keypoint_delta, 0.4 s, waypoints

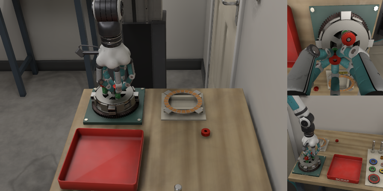R -111 610 879, 0 100 0, 85 0 52, 20, tips 0 -18 145, 17 -6 146, 10 14 146, -10 14 146, -17 -5 146. Base. Camera 1562, -3 59 80, 100 5 0

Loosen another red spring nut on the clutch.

R500500500522500497479500502t500499500i499500500m500500501r500501500l500500501 B500500500
